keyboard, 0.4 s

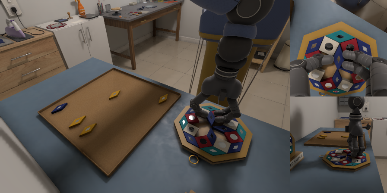R 218 433 386, 0 100 0, 97 0 -26, 20, tips 0 -23 159, 15 18 160, -15 20 161. Camera 461, -3 64 77, 100 5 0

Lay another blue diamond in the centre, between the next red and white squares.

> d1 f3 w4 x15
